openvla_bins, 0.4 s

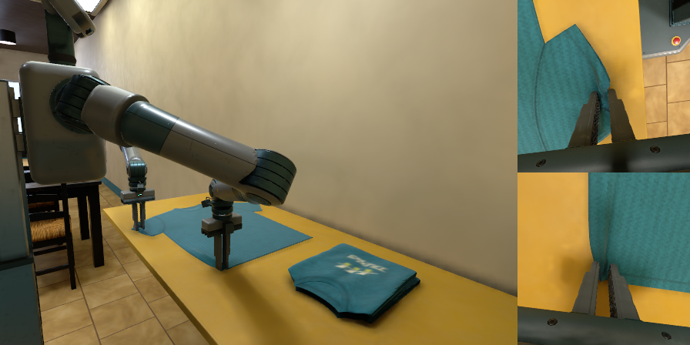R -123 308 938, -3 98 18, 77 -9 63, 15. L -524 239 1231, -3 98 18, -77 9 -63, 15. Base. Camera 1293, 3 -98 -18

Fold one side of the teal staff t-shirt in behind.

131 128 131 128 127 128 10 131 128 131 127 128 128 9 128 128 128
